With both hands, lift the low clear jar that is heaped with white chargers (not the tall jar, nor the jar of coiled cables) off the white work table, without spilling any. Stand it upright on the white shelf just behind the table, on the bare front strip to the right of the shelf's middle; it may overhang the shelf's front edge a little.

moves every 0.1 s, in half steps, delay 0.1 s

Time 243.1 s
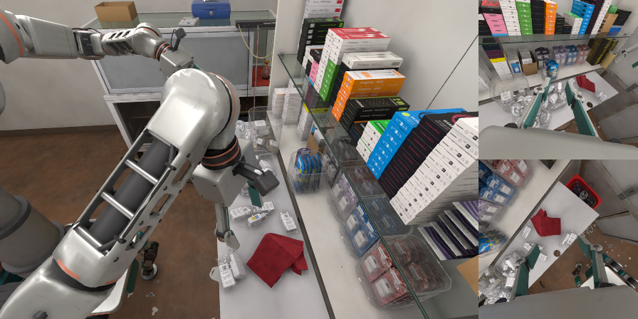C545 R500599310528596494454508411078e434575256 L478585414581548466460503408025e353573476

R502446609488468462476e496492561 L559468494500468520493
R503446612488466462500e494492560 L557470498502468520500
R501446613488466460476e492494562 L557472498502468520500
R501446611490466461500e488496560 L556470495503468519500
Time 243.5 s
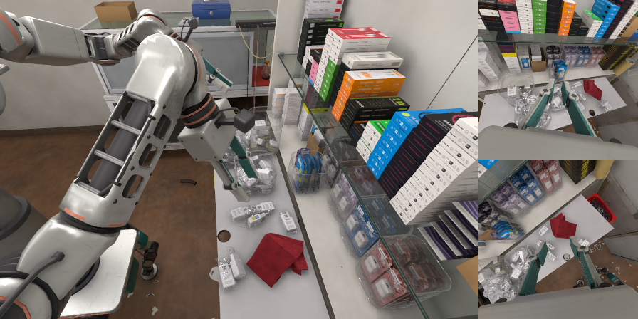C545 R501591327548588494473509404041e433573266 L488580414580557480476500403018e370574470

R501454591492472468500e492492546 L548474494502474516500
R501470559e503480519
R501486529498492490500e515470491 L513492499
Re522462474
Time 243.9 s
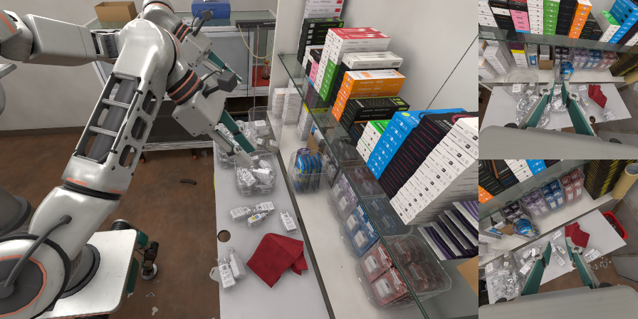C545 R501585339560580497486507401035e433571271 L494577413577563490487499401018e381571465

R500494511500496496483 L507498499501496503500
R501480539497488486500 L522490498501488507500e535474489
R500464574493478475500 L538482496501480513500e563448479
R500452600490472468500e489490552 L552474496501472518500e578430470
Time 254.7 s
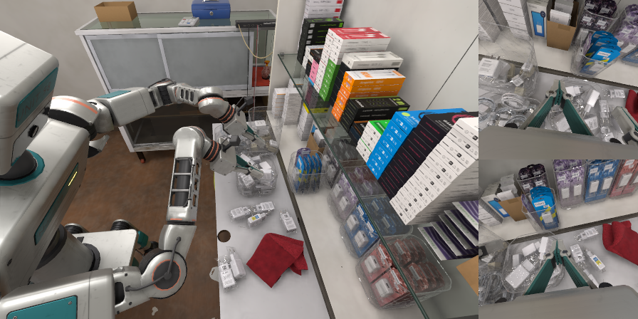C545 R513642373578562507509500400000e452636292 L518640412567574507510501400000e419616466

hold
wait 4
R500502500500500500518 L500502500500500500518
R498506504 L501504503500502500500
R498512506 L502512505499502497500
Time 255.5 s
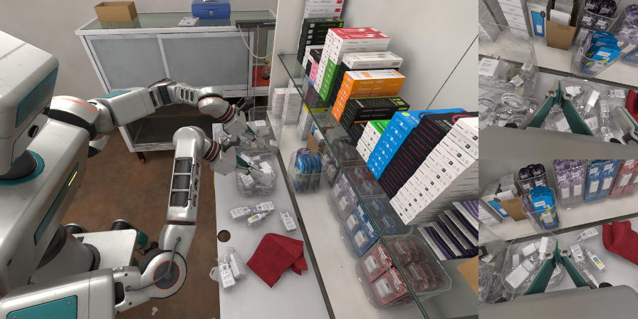C545 R513642373578562507509500400005e452637292 L518640412567574507510501400000e419616466

R497526507 L500526506
R498538504 L498540504
R499550502 L500550500500502500500
R503552499 L503552499
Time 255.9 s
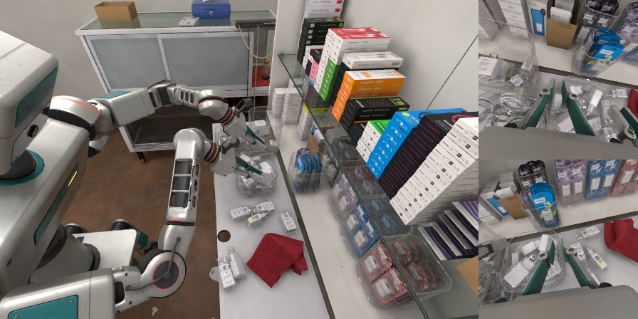C545 R513647374578562507509500400018e450640293 L518644412568573506509500400018e417619467

R504546500e492526494 L503546499
R504534500 L504534502
R504520500 L502520501
L502510501
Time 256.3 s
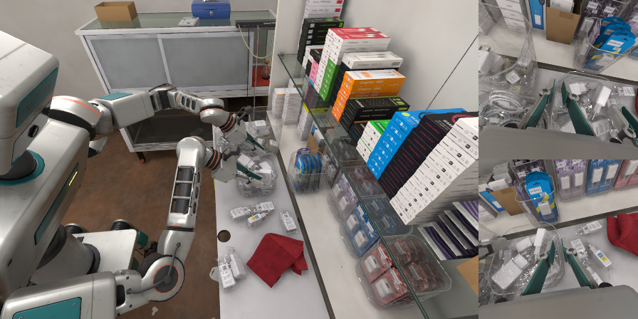C545 R513653374578562507509500400018e449644292 L518651412568573506508500400018e416622467

hold
R499502502500500500482 L500502500500500500482
hold
hold
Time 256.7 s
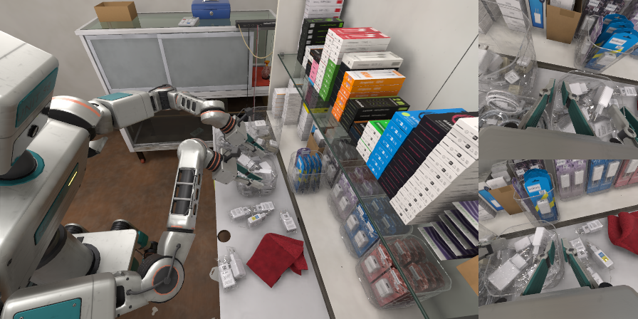C545 R513654374578562507509500400012e449644292 L518652413568573506508500400014e416622467

hold
hold
hold
R498494499 L501494498
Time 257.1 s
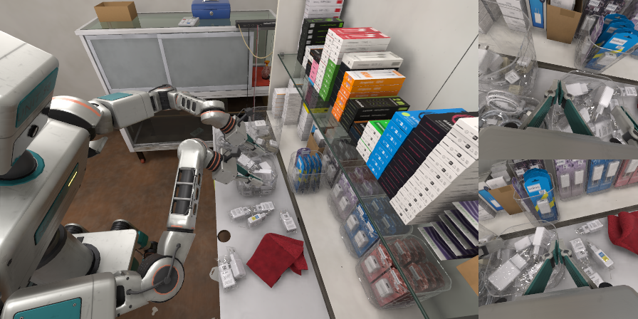C545 R513654374578562507508500400001e449644292 L518652413568573506508500400001e416622467

R498488499 L499488497
R499472497 L500472496
R500454496 L500454494
R500444494 L501442492
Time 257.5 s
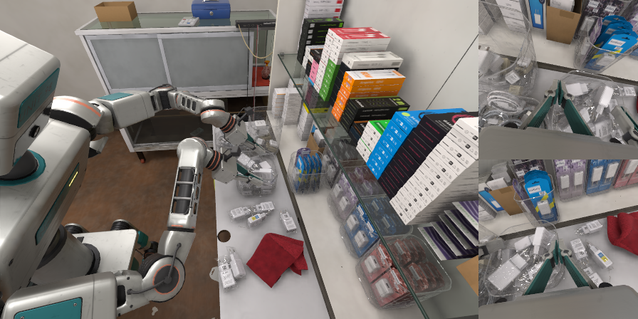C545 R513651374579562507508500400001e450642292 L518649412568573506508500400001e417621467

R500444494 L499440491
R500454496e513468499 L499452493
R500464496e512474498 L498464495
R499478497e510482498 L500478496
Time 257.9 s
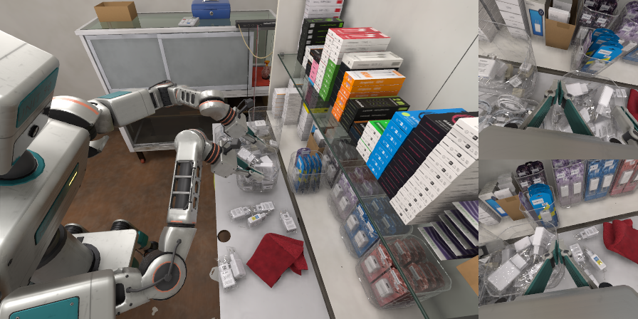C545 R514643373579562507508500400001e452637292 L518641411568573506508500400001e419617466

hold
hold
L500496500
hold
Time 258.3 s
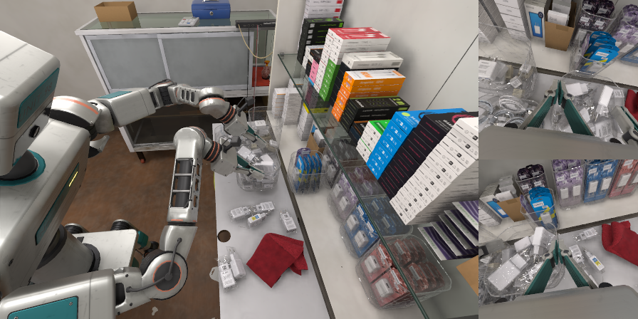C545 R514642372578562506508500400001e453636292 L519640411568573506508500400001e419616466

hold
R508496482 L506496481e513486490
R515494459 L516494457e529472477
R530490424 L528488423e549448460
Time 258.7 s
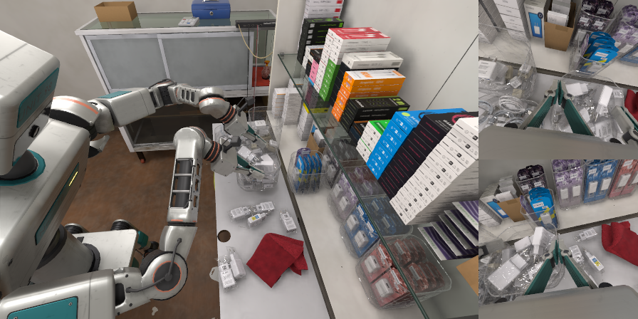C545 R514642370579561507508500400001e453637290 L520640409568573506508500400001e421615465

R540488398 L537486396e567434439
R547488383e524530406 L543486381500498500500e575430423
R550488376e514540408 L548488375e578434411
R550492374e508540408 L549492371e573436403
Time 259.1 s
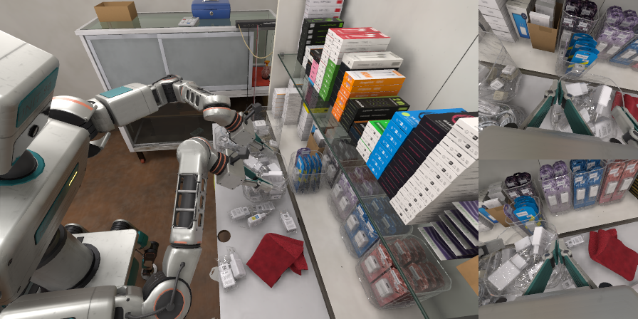C545 R521640354578562507509500400001e457641276 L526638392568573507509501400001e432605454

R550494374500500500500e499546415 L549494371e567440396
R553496373e494546422 L551496372e562446392
R554496375e490544426 L553496373e559464384
R562496378498500504500e488540445 L560496376499500502500e556480376
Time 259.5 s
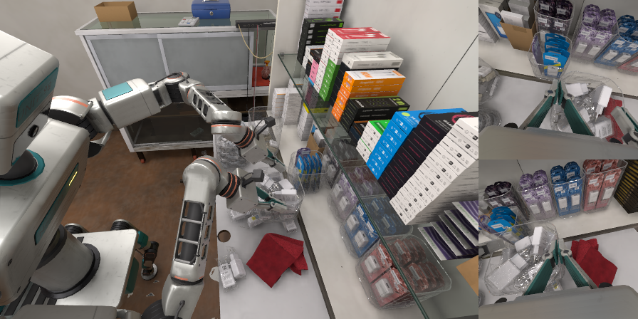C545 R529640333578562508509500400001e457648263 L534637372567573507509501400001e442596437

R569494381498500506500e488530467 L567494381498500506500e552492366
R576490386498500510500e491520485 L576492386497500507500e546496354
R581492393500500511500e493510501 L580494390498502510500
R584504403e492510508 L585506401
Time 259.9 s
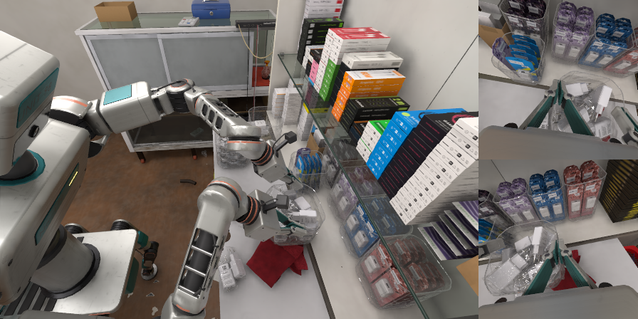C545 R541639315576565507510500400001e455652259 L546637354564577506509500400001e450594414

R585520416e486518522 L584522414
R580536434499502497500e481528525 L579536431498500495500
R575546451499502493500 L571542449500500489500
R561544469499502491500 L560542466501500487500
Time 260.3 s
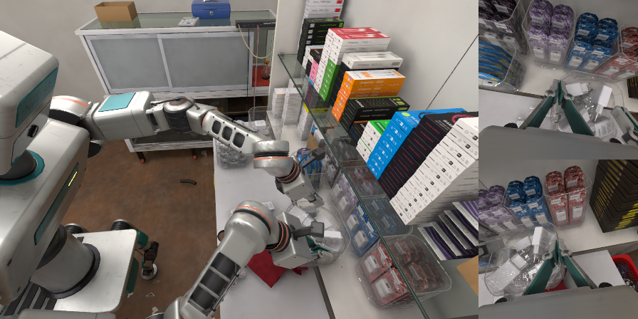C545 R554643303576565507509500400001e452656262 L559641341563577506509500400001e452598390

R548538479501500492500 L548534479501500487500e496526438
R533526488500500494500 L534524486e494516456
R522518494 L523516492501500492500e495510470
R513512499501500498500 L513512495500500496500
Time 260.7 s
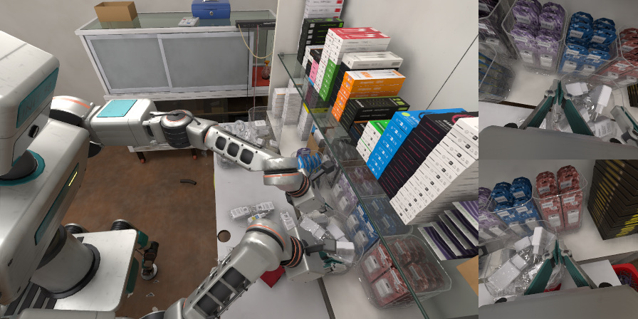C545 R561648300579561507509500400001e450659263 L565646338567574506509500400001e451602381

R506506500
L503500499
hold
hold
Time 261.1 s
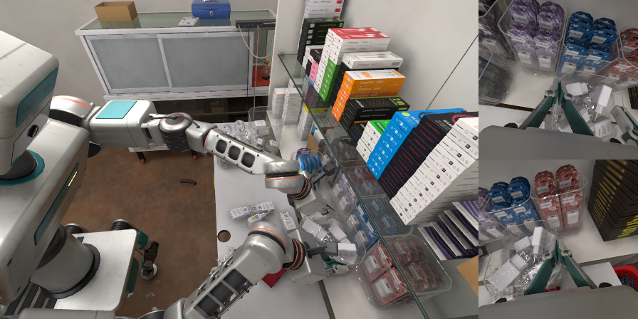C545 R562649300579561507509500400001e450659263 L566647338568573506509500400001e451602379

hold
R499500502499500502512 L500502500501500498512
hold
L500502500
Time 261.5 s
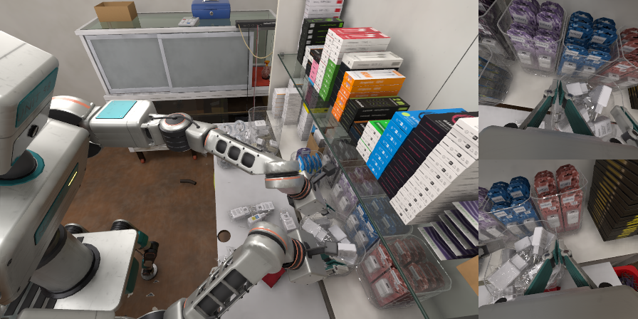C545 R562649300579561507509500400014e450659263 L566647338568573506509500400018e451602379

hold
R494496498 L496492500
R480482496 L484478498
R461466495 L467460497
